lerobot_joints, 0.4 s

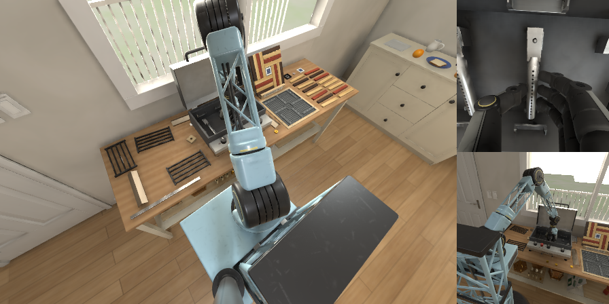R joints 19 49 -14 102 20 31 48, 636 -328 99, -1 0 -100, -5 -100 0, 17, tips 0 -22 176, 30 18 178, 0 18 178, -30 18 178. Torso joints 597. Base. Camera -5 162 954, 42 -32 -85, -60 -80 0
{"j1.pos": 19.1, "j2.pos": 49.3, "j3.pos": -13.9, "j4.pos": 102.3, "j5.pos": 20.0, "j6.pos": 31.3, "j7.pos": 47.5, "grip.pos": 11, "thumb_x.pos": 0.0, "thumb_y.pos": -22.0, "thumb_z.pos": 175.7, "index_x.pos": 30.3, "index_y.pos": 17.8, "index_z.pos": 177.6, "middle_x.pos": 0.0, "middle_y.pos": 18.1, "middle_z.pos": 177.6, "ring_x.pos": -30.3, "ring_y.pos": 18.0, "ring_z.pos": 177.6, "t1.pos": 597.0, "forward.pos": 0.0, "left.pos": 0.0, "turn_left.pos": 0.0}

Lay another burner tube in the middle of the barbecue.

{"j1.pos": 19.3, "j2.pos": 50.1, "j3.pos": -13.6, "j4.pos": 102.0, "j5.pos": 20.1, "j6.pos": 30.9, "j7.pos": 47.3, "grip.pos": 10, "thumb_x.pos": 0.0, "thumb_y.pos": -22.1, "thumb_z.pos": 175.7, "index_x.pos": 30.3, "index_y.pos": 17.9, "index_z.pos": 177.7, "middle_x.pos": 0.0, "middle_y.pos": 18.6, "middle_z.pos": 178.1, "ring_x.pos": -30.3, "ring_y.pos": 18.0, "ring_z.pos": 177.5, "t1.pos": 597.1, "forward.pos": -0.1, "left.pos": 0.0, "turn_left.pos": 0.0}
